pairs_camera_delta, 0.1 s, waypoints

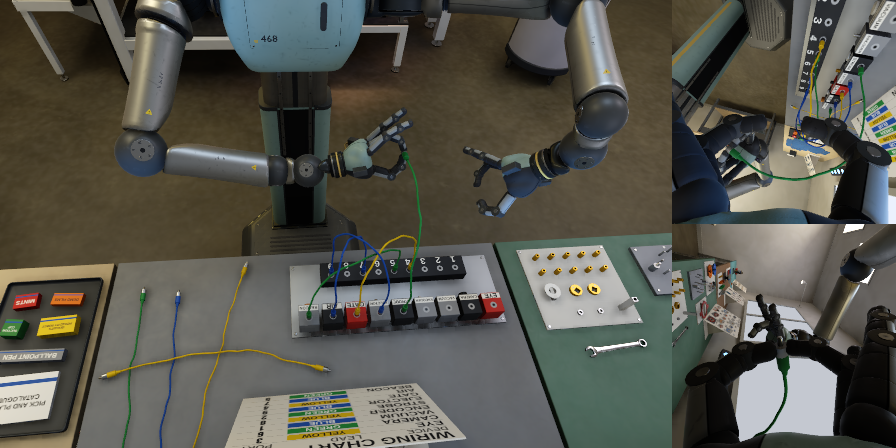R 164 -168 943, 98 -19 -6, -18 -76 -62, 6, tips 0 -15 127, 23 86 142, 0 8 130, -23 78 145. L 317 -67 927, -58 31 75, 3 93 -35, 31, tips 0 25 129, 23 -103 129, 0 -24 131, -23 -103 129. Base. Camera 1049, 5 -56 -83

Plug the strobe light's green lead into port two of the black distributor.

R: position x=+19 y=+12 z=+46 rotation rx=-15.7 ry=+4.3 rz=-4.0 grip=-6 thumb thumb_x=+0 thumb_y=+15 thumb_z=-8 index index_x=+0 index_y=+1 index_z=+0 middle middle_x=+0 middle_y=-24 middle_z=-19 ring ring_x=+0 ring_y=+0 ring_z=+0 | L: position x=-7 y=-50 z=+71 rotation rx=+3.1 ry=+2.0 rz=+1.9 grip=-1 thumb thumb_x=+0 thumb_y=-1 thumb_z=+0 index index_x=+0 index_y=+0 index_z=+0 middle middle_x=+0 middle_y=+0 middle_z=+0 ring ring_x=+0 ring_y=+0 ring_z=+0 | base forward=+1 left=+0 turn_left=+0.0
